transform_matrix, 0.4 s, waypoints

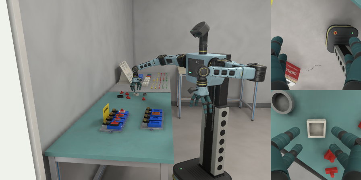R 355 -670 66, 0 0 -100, 94 34 0, 54, tips 18 -35 131, 19 35 131, -19 35 131, -19 -35 131. L 373 399 199, 0 0 -100, 0 -100 0, 112, tips 19 66 131, 19 -66 131, -19 -66 131, -19 66 131. Base. Camera 1151 1347 621, -35 -90 -25, -93 37 -3
right matrix: -0.337 0.942 -0.002 0.355 0.942 0.337 0.001 -0.670 0.001 -0.001 -1.000 0.066; gripper: 0.054; thumb: 0.018 -0.035 0.131; index: 0.019 0.035 0.131; middle: -0.019 0.035 0.131; ring: -0.019 -0.035 0.131
left matrix: 1.000 0.002 -0.002 0.373 0.002 -1.000 0.001 0.399 -0.002 -0.001 -1.000 0.199; gripper: 0.112; thumb: 0.019 0.066 0.131; index: 0.019 -0.066 0.131; middle: -0.019 -0.066 0.131; ring: -0.019 0.066 0.131
base: 0.000 0.000 0.000

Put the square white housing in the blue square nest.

right matrix: -0.337 0.942 -0.003 0.356 0.942 0.337 0.003 -0.669 0.004 -0.002 -1.000 0.022; gripper: 0.055; index: 0.019 0.036 0.131; ring: -0.019 -0.036 0.131
left matrix: 1.000 0.001 -0.002 0.373 0.001 -1.000 -0.001 0.398 -0.002 0.001 -1.000 0.199
